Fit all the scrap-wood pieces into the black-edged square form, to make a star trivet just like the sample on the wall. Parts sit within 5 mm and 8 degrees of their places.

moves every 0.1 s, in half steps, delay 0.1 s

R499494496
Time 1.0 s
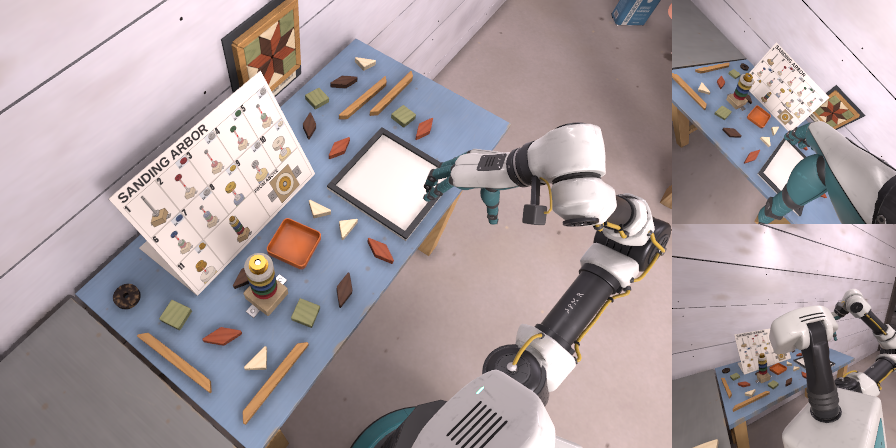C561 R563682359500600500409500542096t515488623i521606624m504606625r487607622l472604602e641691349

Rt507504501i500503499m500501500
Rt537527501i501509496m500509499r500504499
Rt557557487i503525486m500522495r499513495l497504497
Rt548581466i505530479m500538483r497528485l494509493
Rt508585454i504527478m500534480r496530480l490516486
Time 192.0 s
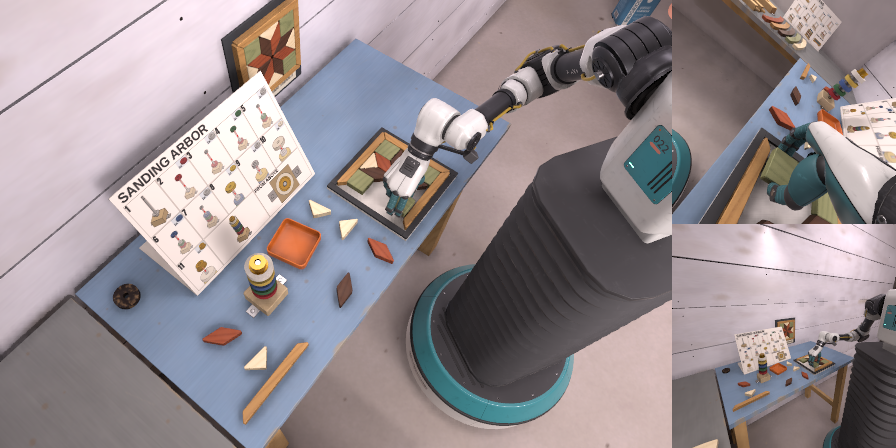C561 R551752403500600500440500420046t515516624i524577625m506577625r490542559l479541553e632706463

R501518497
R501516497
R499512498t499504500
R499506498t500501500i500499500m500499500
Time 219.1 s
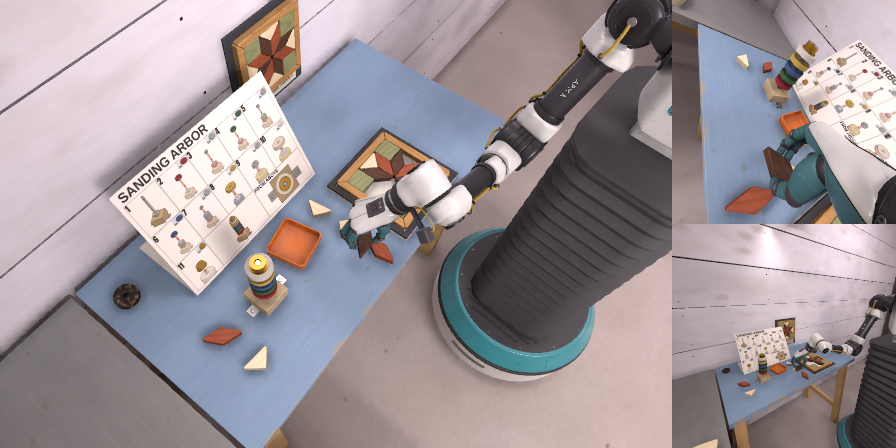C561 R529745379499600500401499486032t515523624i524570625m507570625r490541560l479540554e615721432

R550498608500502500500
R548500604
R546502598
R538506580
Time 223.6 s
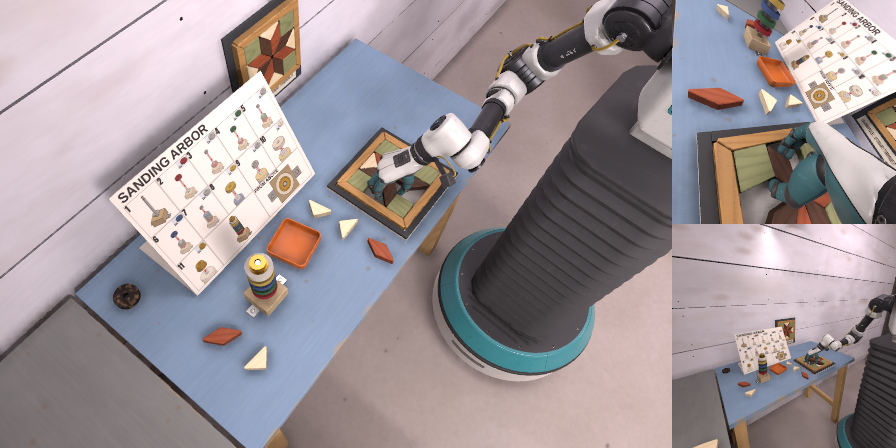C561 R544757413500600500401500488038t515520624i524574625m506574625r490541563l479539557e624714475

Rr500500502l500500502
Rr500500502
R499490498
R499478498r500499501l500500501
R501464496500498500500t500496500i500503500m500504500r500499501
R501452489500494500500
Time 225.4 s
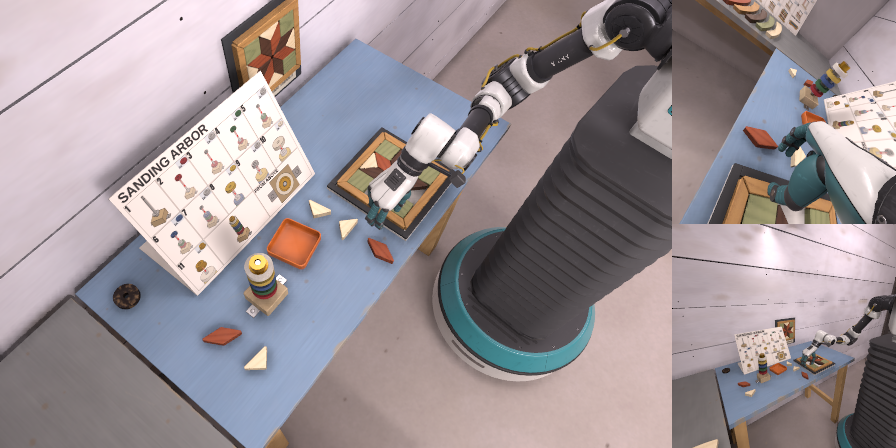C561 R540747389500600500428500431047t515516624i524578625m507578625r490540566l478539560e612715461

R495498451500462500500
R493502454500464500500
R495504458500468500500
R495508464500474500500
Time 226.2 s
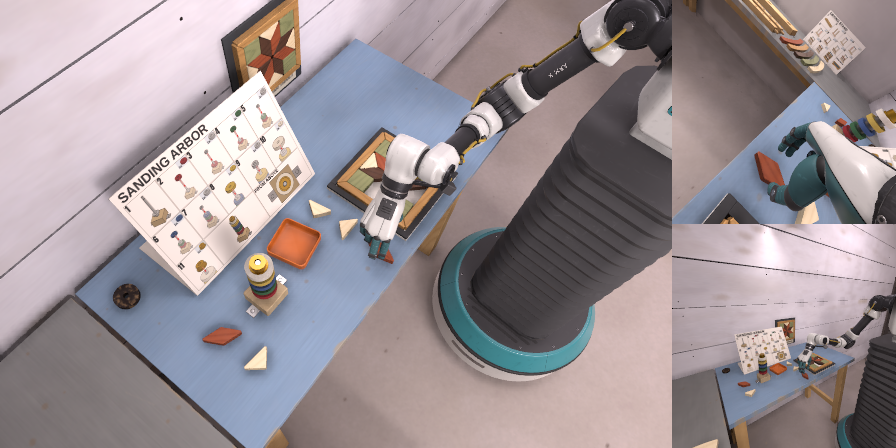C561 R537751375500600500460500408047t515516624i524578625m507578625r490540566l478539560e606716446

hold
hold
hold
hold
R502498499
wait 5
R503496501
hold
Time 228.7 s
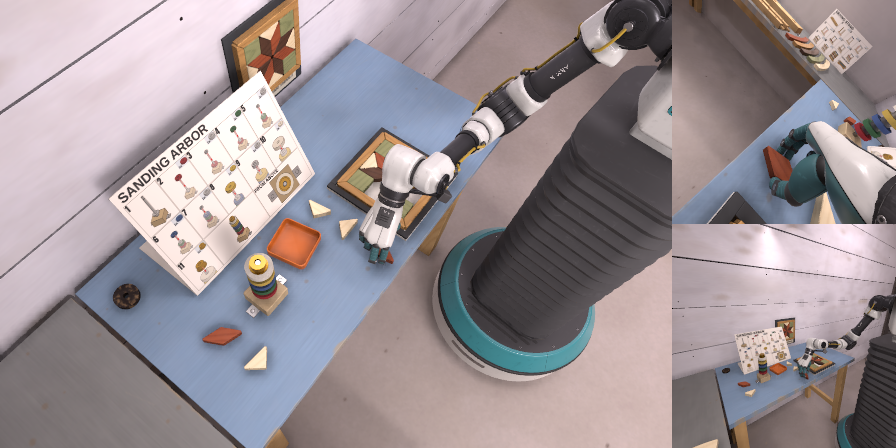C561 R538758375500600500461500408032t515523624i524571625m507570625r490540564l479539557e608717446

Rt500505499r500500497
Rm500497499l500501498
Ri500498500r500501498
hold
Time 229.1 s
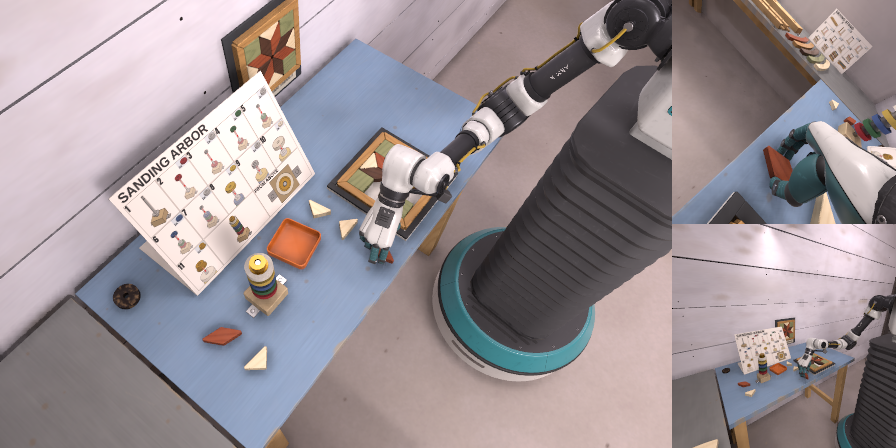C561 R538758375500600500461500408032t515524624i523570625m507570625r490540561l479540555e608717446

hold
R502484499i500497500r500501499l500501499
R502468499
R501450502499498503500
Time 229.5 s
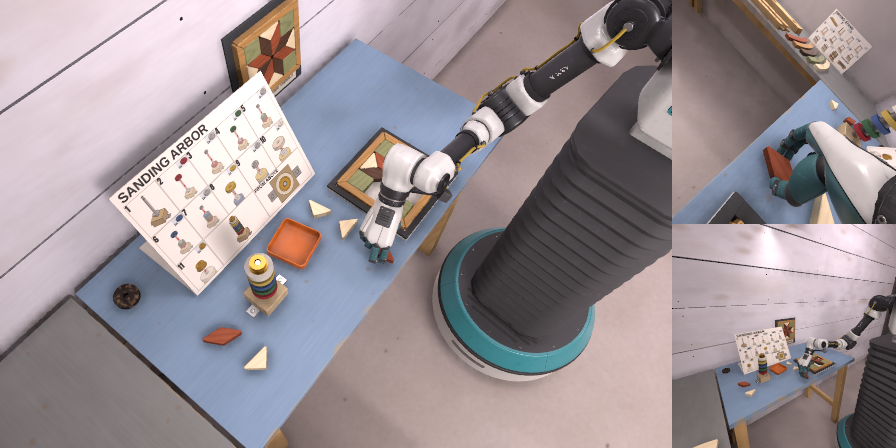C561 R538756375500600500461500408031t515523624i524570626m507570625r490541559l478541554e608717446

R502440508501492502500
R502444520500484500500
R502456531500474500500
R502474539500466500500
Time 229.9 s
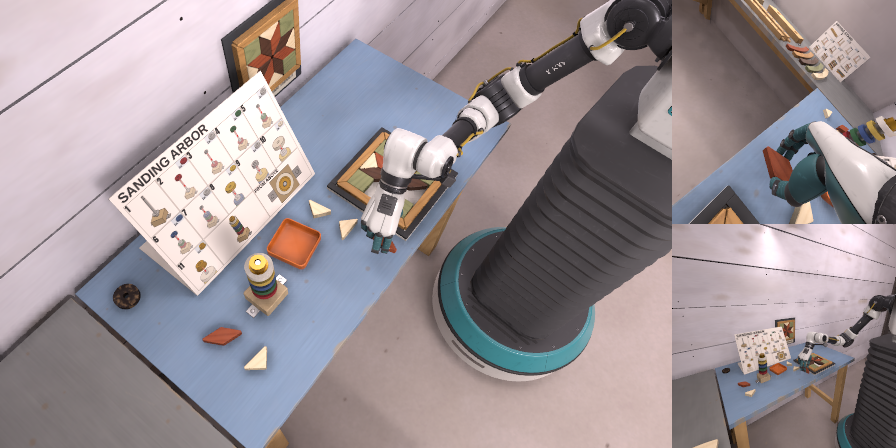C561 R538746378499600500470500405031t515523624i524570626m507570625r490541559l478541554e602713453

R501488544500462500500
R502496546501462497500
R502498546501462497500
R501496544500462500500
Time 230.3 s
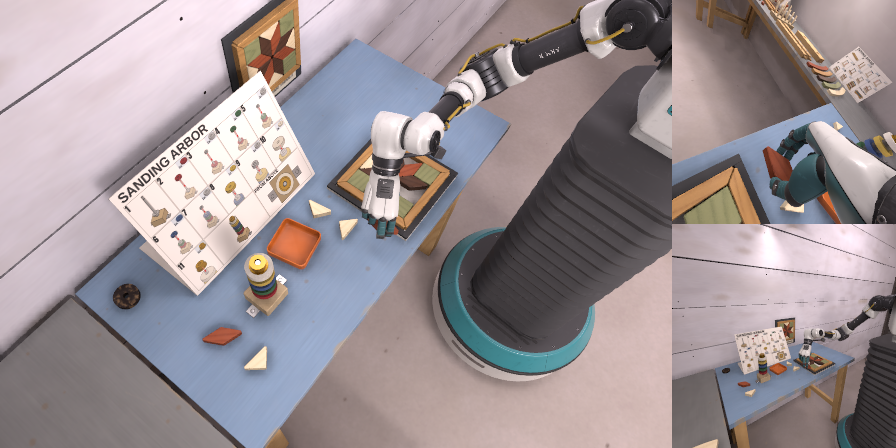C561 R538745387500600500496500400031t515523624i524570626m507570625r490541559l478541554e595704464

R501496544500460500500
R502498546500462500500
R501496544499462498500
R502496546499462498500
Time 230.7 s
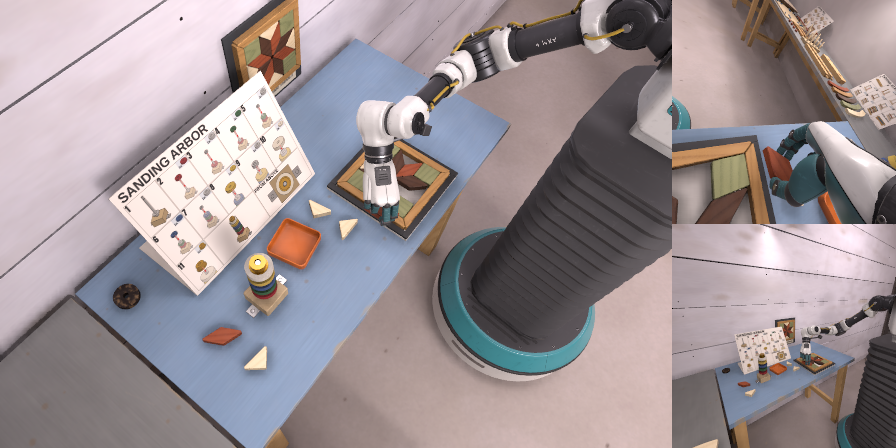C561 R538745396499600500523500403031t515523624i524570626m507570625r490541559l478541554e591697470

R501494544500462500500
R501496544500462500500
R501498544500462500500
R502498546502460499500
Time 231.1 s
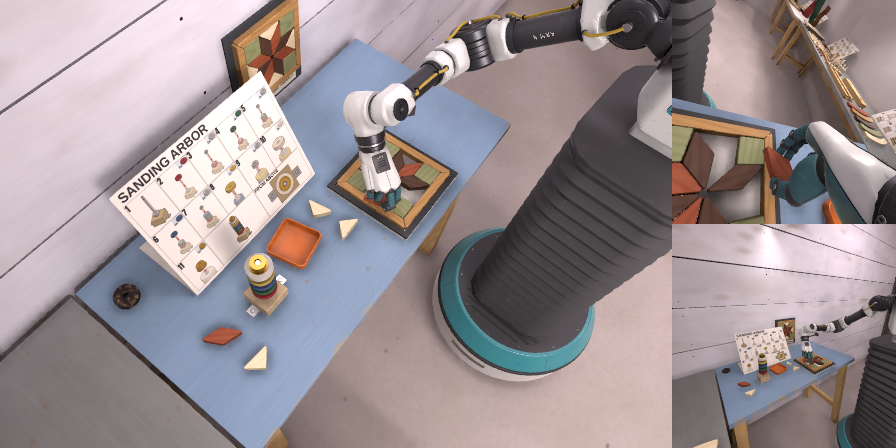C561 R538745405499600499548500412031t515523624i524570626m507570625r490541559l478541554e588692472

R501496544502462499500
R501498544502462499500
R501502544500462500500
R502506539500466500500
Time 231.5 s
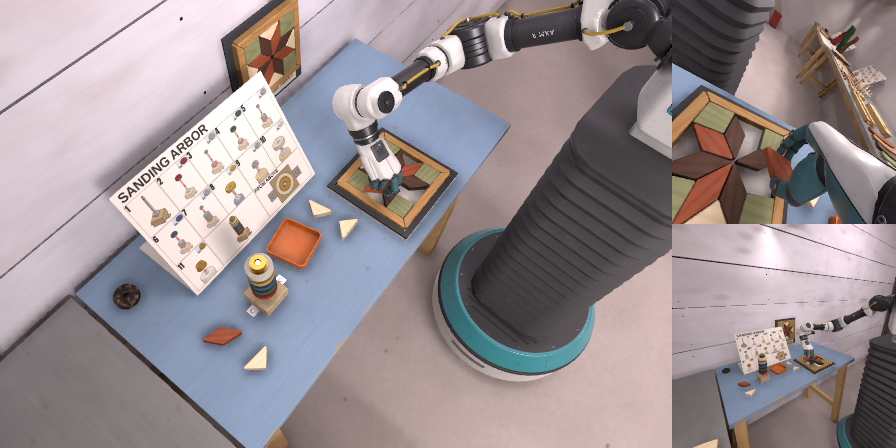C561 R538745414499600499570500428031t515523624i524570626m507570625r490541559l478541554e586691471

R502510531502474499500
R502514520502482499500
R502514512502488499500
R504510505
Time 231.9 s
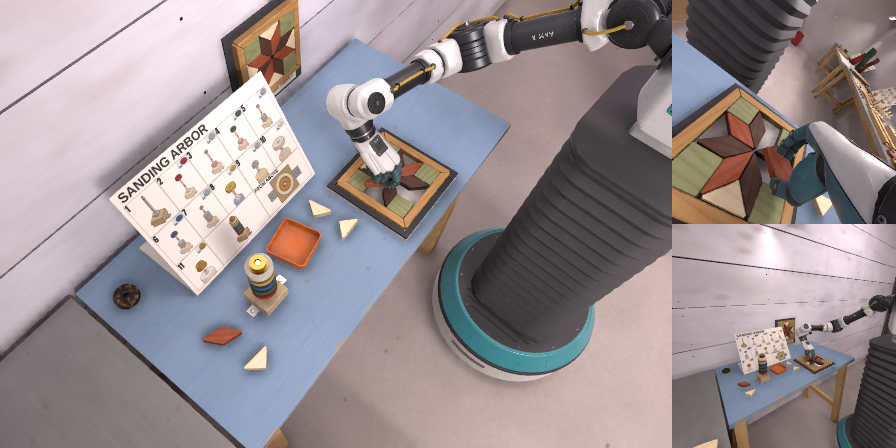C561 R538748419500600500579500439031t515523624i524570626m507570625r490541559l478541554e586692468

hold
R503498501501500502500
hold
Rt501505499m499498500
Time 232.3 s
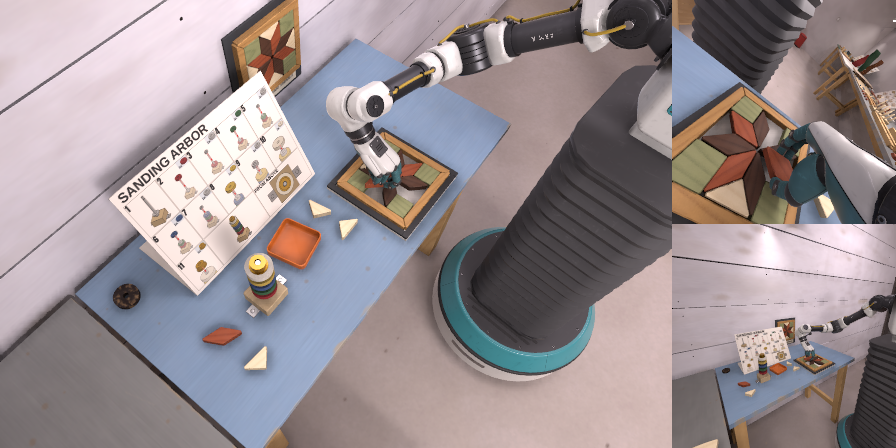C561 R538749420499600500580500440031t515523624i524570626m507570625r490541559l478541554e586693468

hold
hold
R501502497500502500500
R501506497500504500500
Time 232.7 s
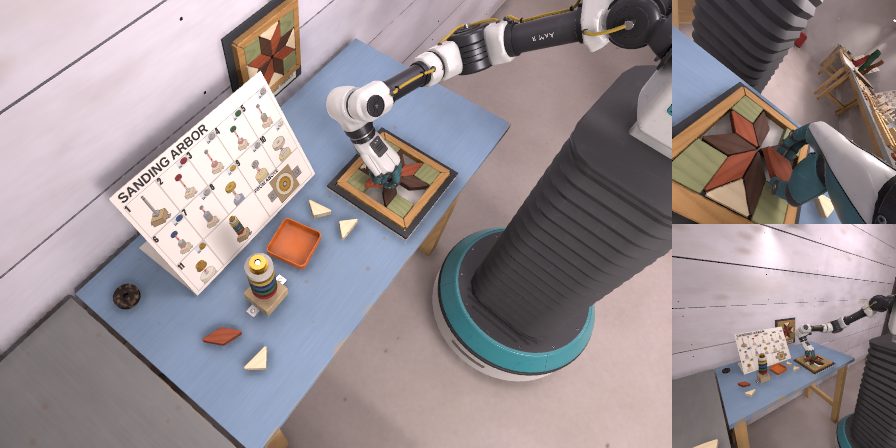C561 R538749420499600500579501439031t515524624i524570626m506570625r490541559l478541554e586693468

R501510497
R502510499
R504510499
R504510499t501504499
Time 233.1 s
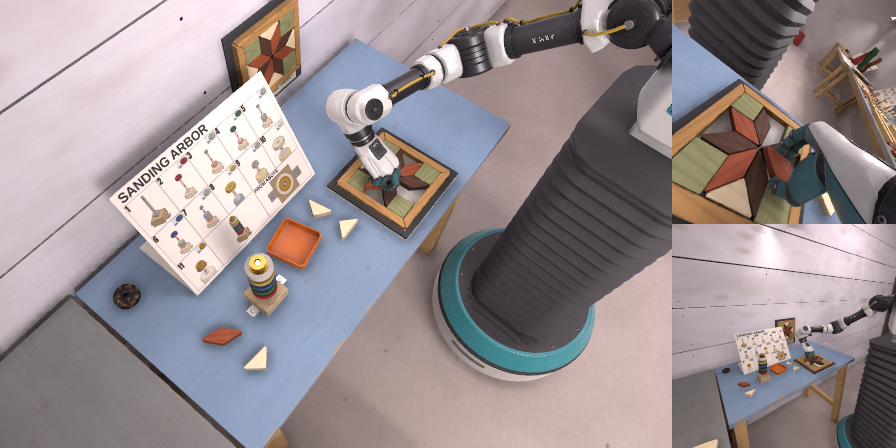C561 R538752419500600500579500438031t515524624i524570626m506570625r490541559l478541554e586694467

Rt500501500i500499500m500499500
Rt500499500i500501500m500501500
Rt500497500i500504500m500504500
Rt500497500
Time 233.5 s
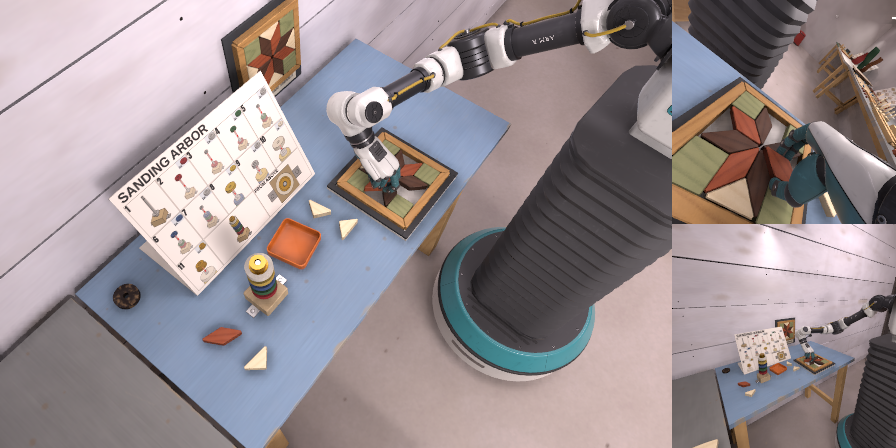C561 R538753419500600500579500438035t515522624i524572626m506572626r490541559l478541554e587695466

Rt500498500
hold
hold
R502484499i500501500r500500501l500500501
R501472497500502500500t500494500i500506500m500506500r500500502l500498503
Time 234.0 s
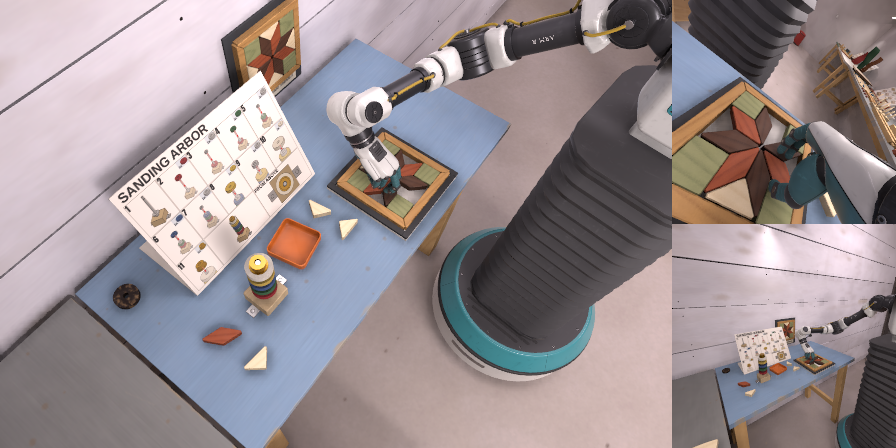C561 R538753419500600500579500438039t515520624i524574626m506574626r490541559l478541554e587694467

R503466484500508500500t500491500i500508500m500508500r500500503
R506470467500514500500r500501503l501499504
R507478443500522500500r500500502l501500502
R507488424500530500500r500500502l500500502
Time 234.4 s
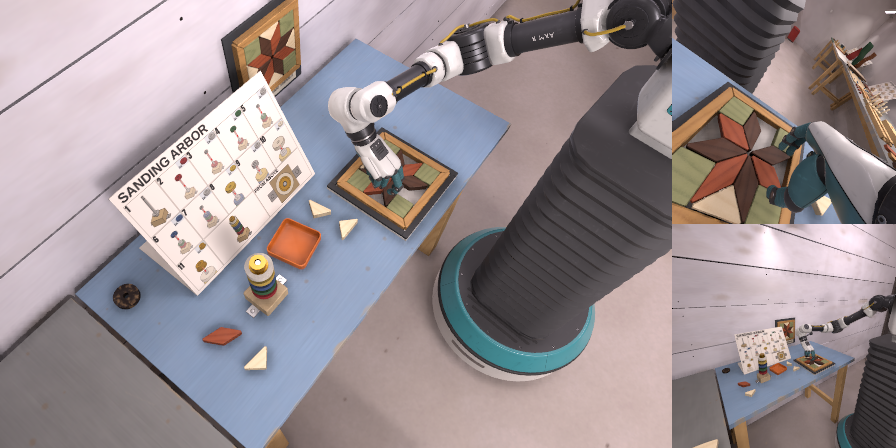C561 R538747413500600500573501431055t515512624i524582626m506582626r490542563l479539558e586693467

R507496412500534500500l500500501
R507498405498538501500r500500502l500500501
R507496403498538501500r500499501
R509496405498540501500r500499501
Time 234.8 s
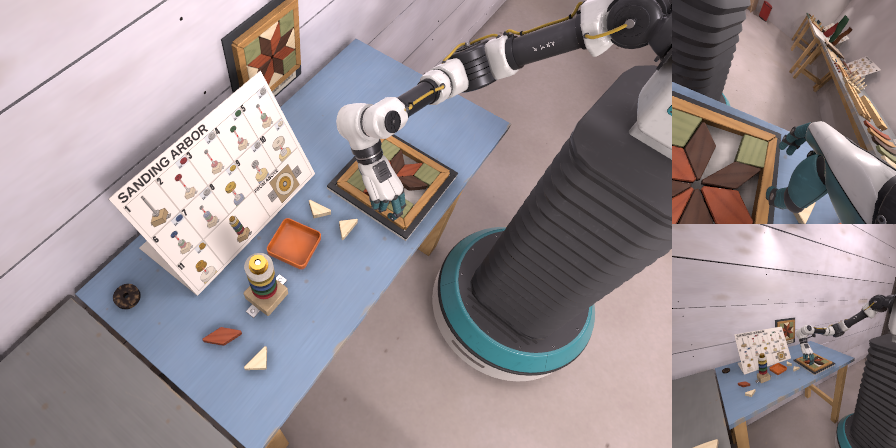C561 R539747395500600500553500415056t515511624i524582626m506582626r490541565l479539559e589701458

R509496405501538502500
R510498406501538502500
R509496405499538503500
R508496407498538501500
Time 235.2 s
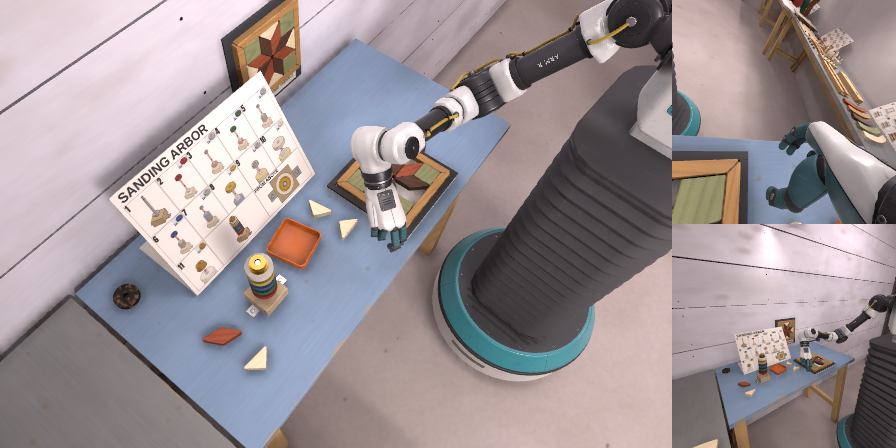C561 R540747376500600500529500404056t515511624i524582626m506582626r490540566l479539559e594709445

R508496407500536500500
R508496409500536500500
R508496409501536502500
R510496413501536502500
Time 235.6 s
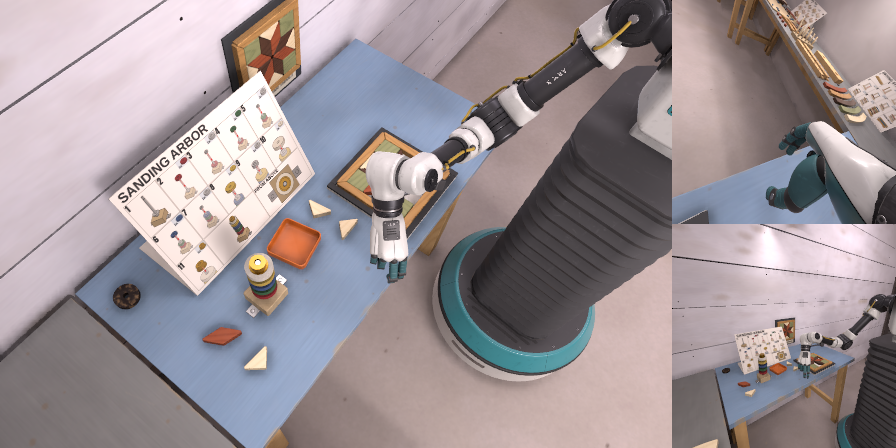C561 R541747358500600500504500400056t515511624i524582626m506582626r490540566l479539559e601713427

R510498413499536503500
R510498413499536503500
R508496413501536502500
R508496413501536502500
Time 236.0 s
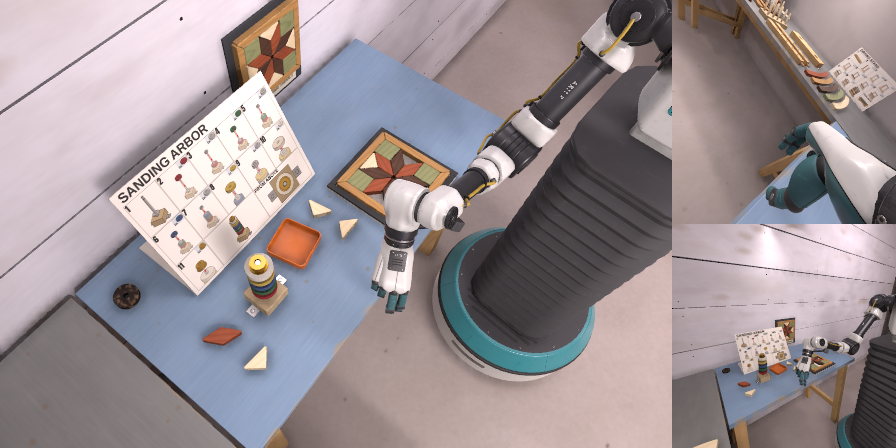C561 R542747340500600500479500402056t515511624i524582626m506582626r490540566l479539559e608713410

R507496412501536502500
R509498411501536502500
R510496419501532502500
R509496430499528503500
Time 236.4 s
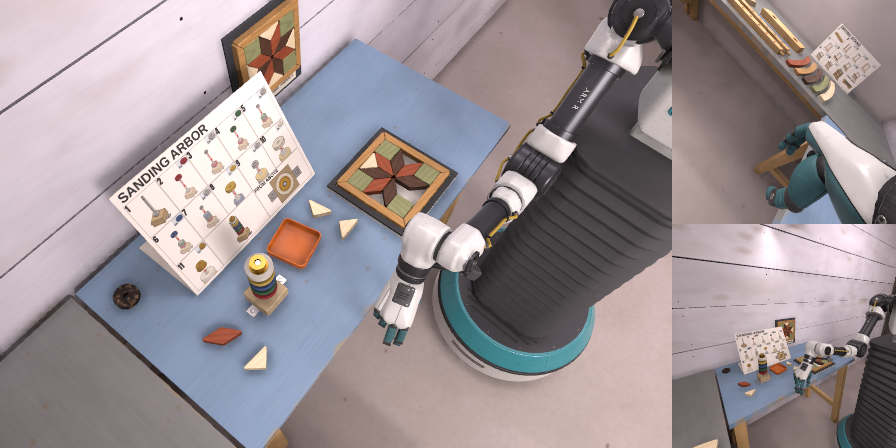C561 R544747323500600501456501410056t515511624i524582626m506582626r490540566l479539559e614708394

R506496448499522503500
R505498465498516501500
R503498482
hold
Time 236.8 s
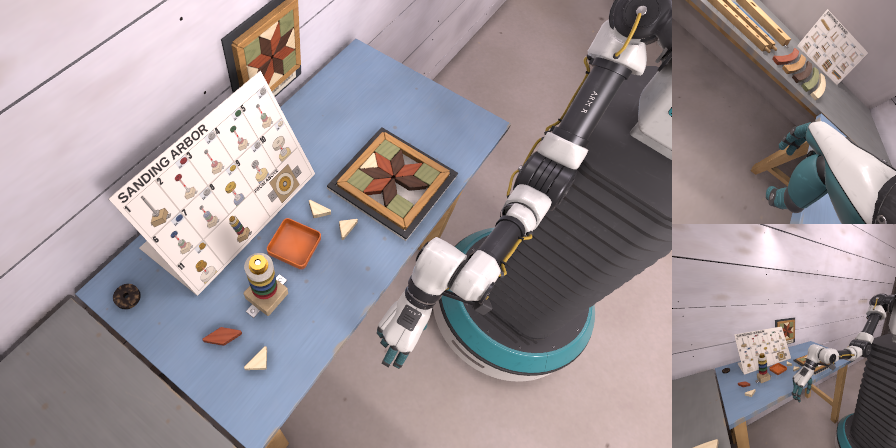C561 R544747315500600500446500416056t515511624i524582626m506582626r490540566l479539559e615705388

R502496499501500502500
hold
hold
hold
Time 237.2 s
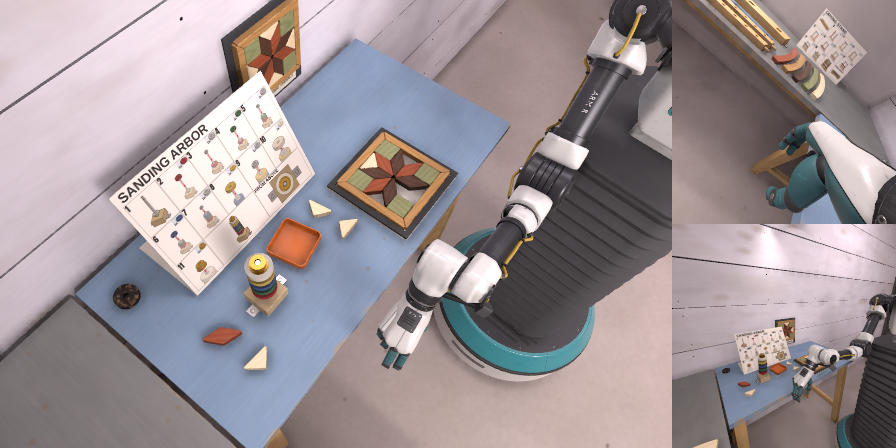C561 R544747315499600500446500416056t515511624i524582626m506582626r490540566l479539559e616704388

B501501499
B505504495
B510508489
B516512484
B522516479
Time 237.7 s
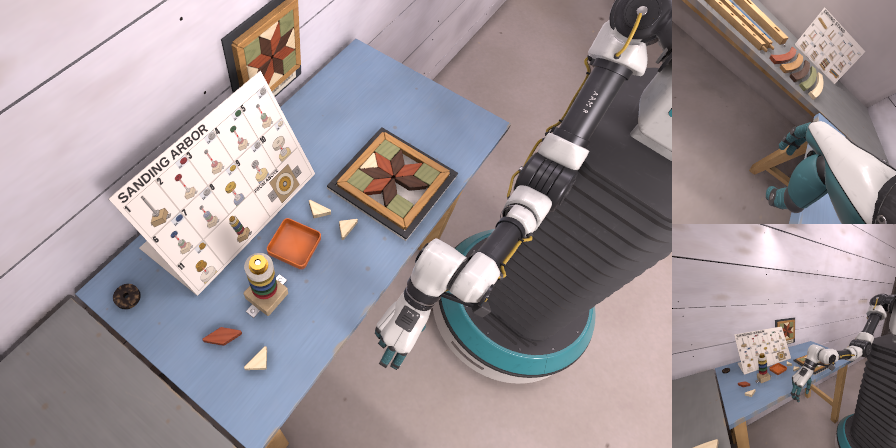C561 R542747315499600500444499417056t515511624i524582626m506582626r490540566l479539559e614704385

B527520473
B531523468
B536525465
B540528461
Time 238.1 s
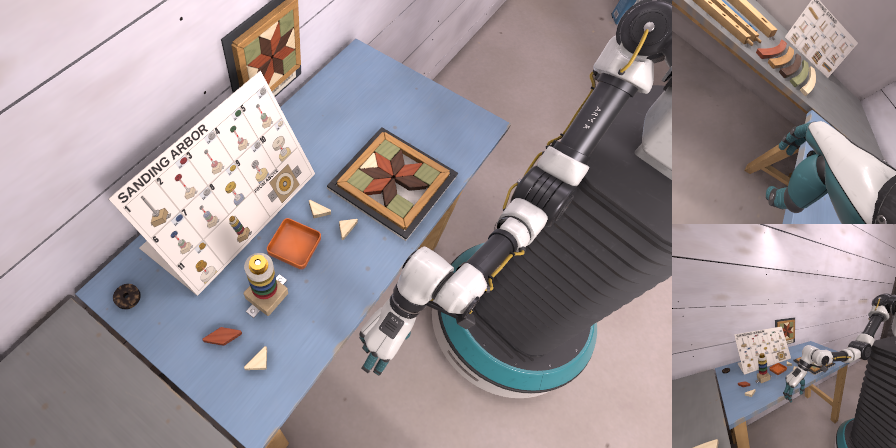C561 R532747311499600500437500422056t515511624i524582626m506582626r490540566l479539559e610704374

B543531457
B545532455
B548534453
B550535451
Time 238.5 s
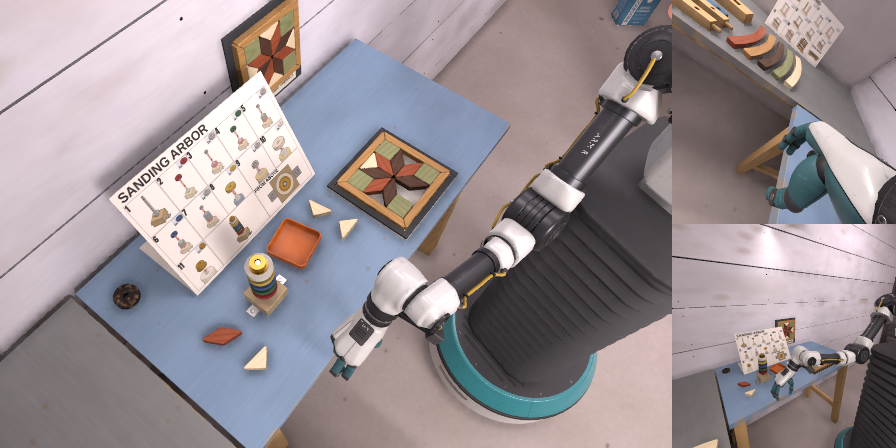C561 R517747308499600500427499431056t515511624i524582626m506582626r490540566l479539559e602704360

B550535451
B550535451
B550535451
B548534452
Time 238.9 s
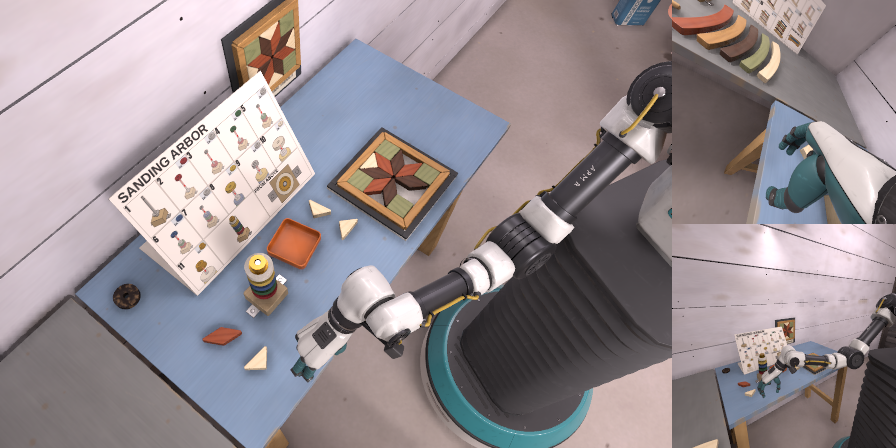C561 R499747307499600500418500443056t515511624i524582626m506582626r490540566l479539559e591704346

B545532455
B543531457
B541529460
B536525464
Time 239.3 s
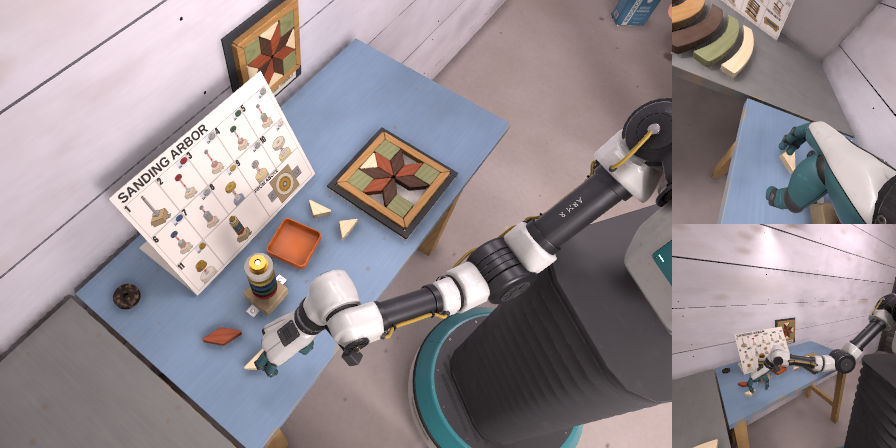C561 R483747309499600500411500455056t515511624i524582626m506582626r490540566l479539559e581705335

B532523468
B527520473
B522516478
B517512483
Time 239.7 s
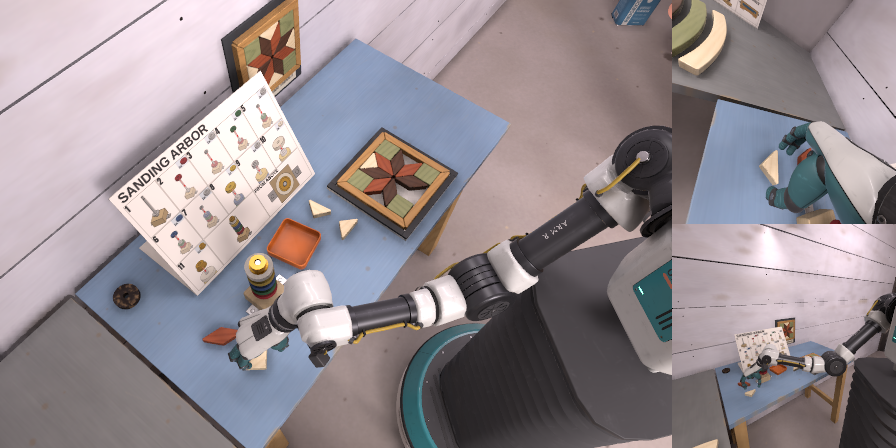C561 R472747311500600500407500463056t515511624i524582626m506582626r490540566l479539559e573705329

B512509489
B506505494
hold
hold
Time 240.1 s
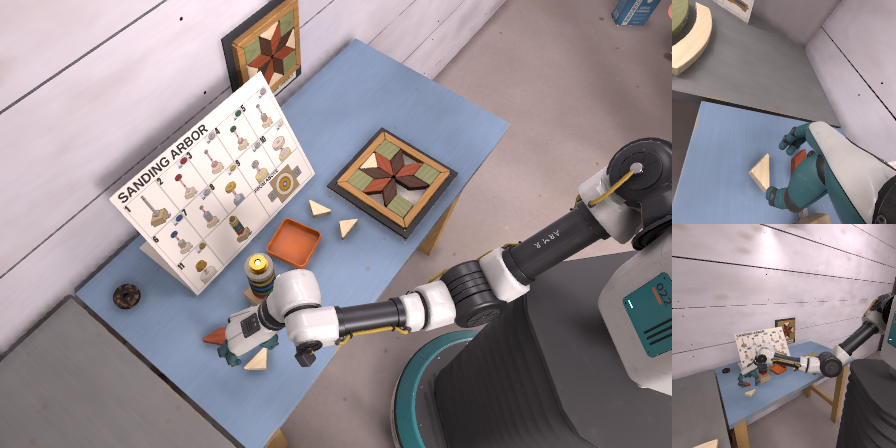C561 R469747312500600500406500466056t515511624i524582626m506582626r490540566l479539559e571705327

hold
hold
hold
hold
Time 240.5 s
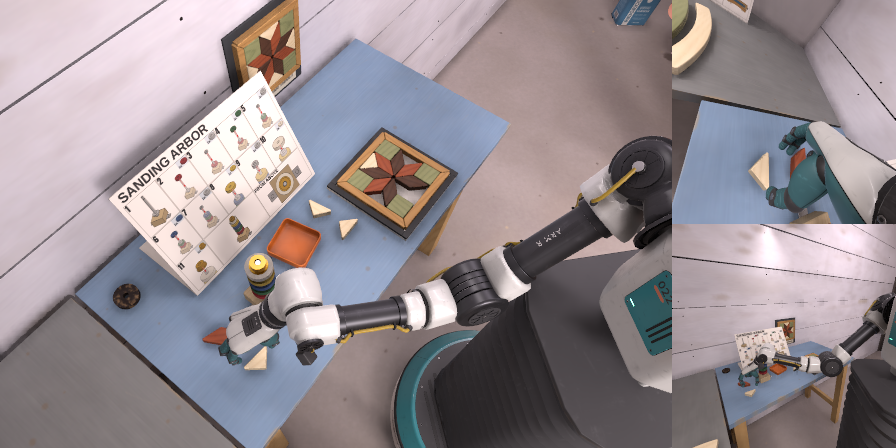C561 R469747312499600500406500466056t515511624i524582626m506582626r490540566l479539559e570704327

hold
hold
hold
hold
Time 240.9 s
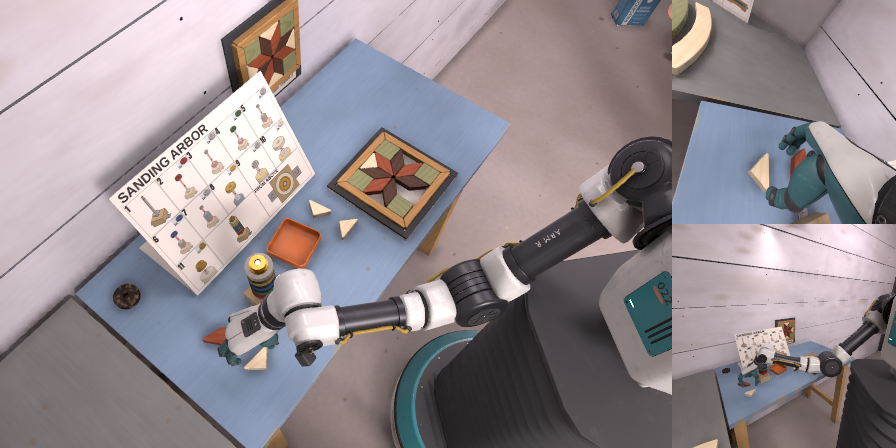C561 R469747312499600500406500466056t515511624i524582626m506582626r490540566l479539559e570704327

R503498497
R503510489
R505524482500498500500
R506532479
R506532486500498500500t500505501i500495500m500495500
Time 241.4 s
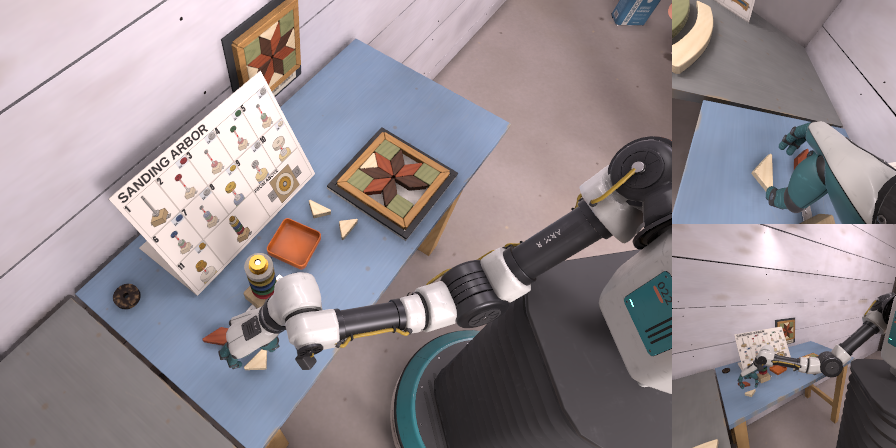C561 R470751310500600500406500465056t515511624i524582626m506582626r490540566l479539559e571704326

R504530492t500504500i500498499m500498499l500500499
R501528497t500504500i500496500m500496500l501500500
R501520497t500504500i500495500m500495500
R501512497t500504500l500500501
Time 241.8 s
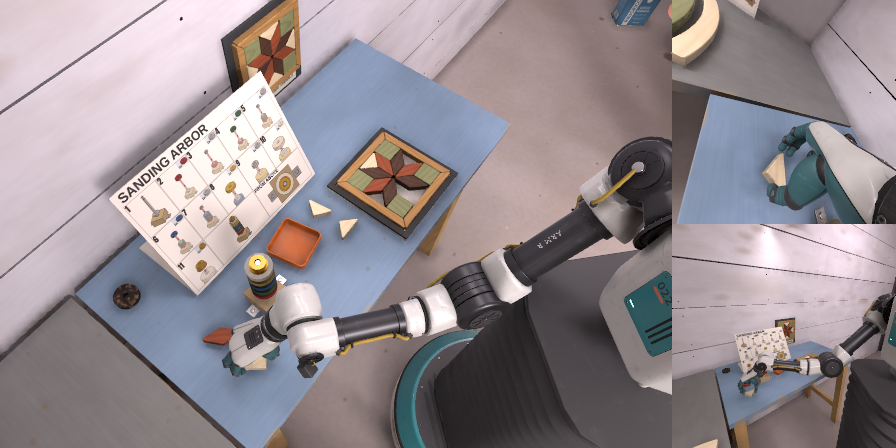C561 R470757309500600500406500465047t515516624i524578625m506578625r490540566l479539559e571704326

Rt500504500i500496500m500496500
Rt500502500m500499500
Rt500502500i500498500m500498500r500500499l500500498
Rt500503500r500500498
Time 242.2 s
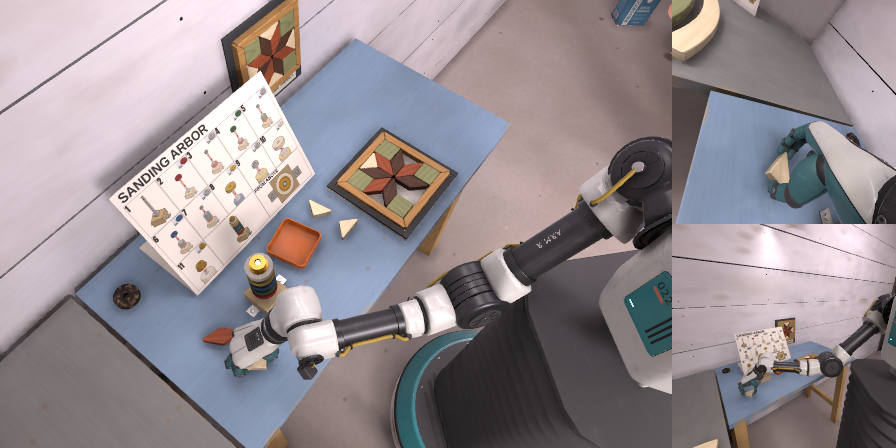C561 R470759309500600500406500465038t515520625i524573625m506573625r490540564l478539558e571704326

Ri500498500
Rm501498500r500500498l501501499
Rt500503499i499498499
Ri499498499m500497499l500500499
hold
Ri500498500
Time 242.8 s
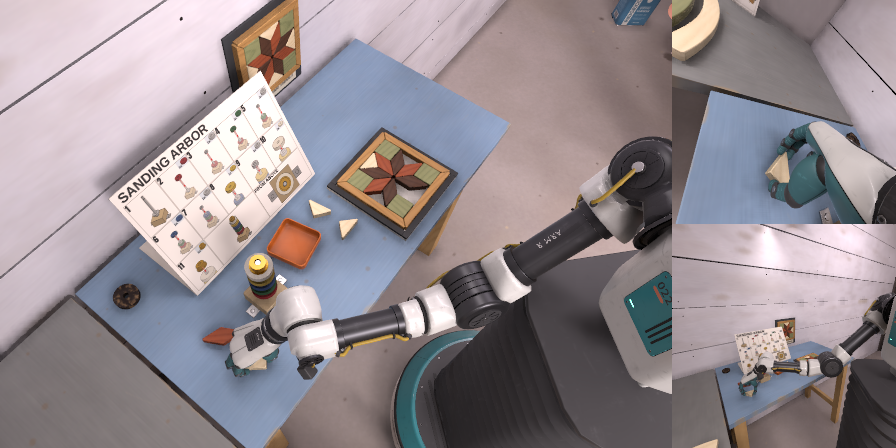C561 R470759309500600500406500465037t515520624i524572625m506572625r491540563l479540557e571704326

R502494499
R502484499
R504472499
R506456500501498502500
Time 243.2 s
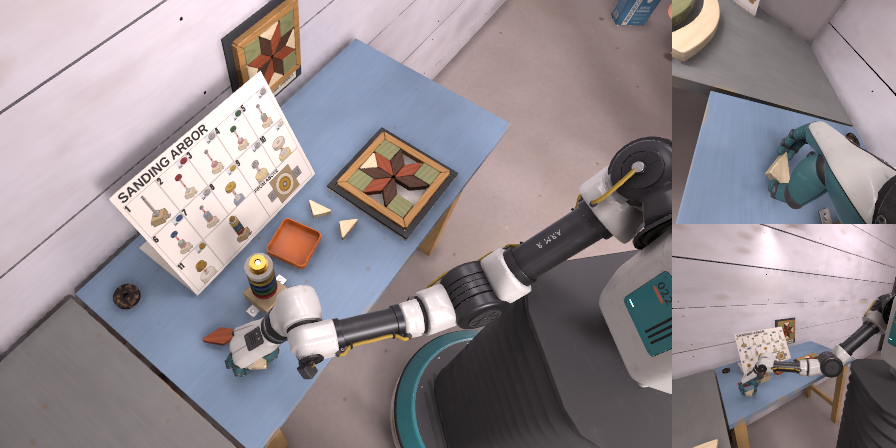C561 R470757309500600500406500465037t515520624i524571625m506572625r491540563l478539557e571704326

R512448505500496500500
R526448515500490500500
R540456527500482500500
R557470540500474500500
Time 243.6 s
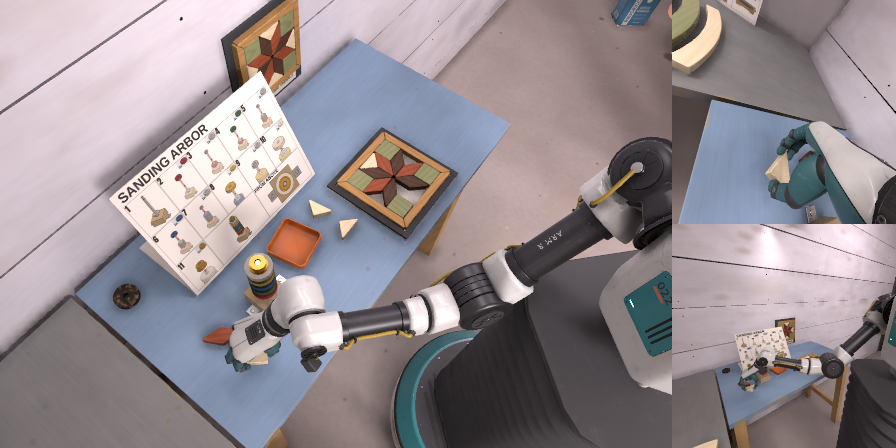C561 R473748311499600500408499460036t515520624i524571625m506572625r491540563l478539557e574708328

R568482549500468500500
R575492558501464497500
R575496562501464497500
R573498565499464498500
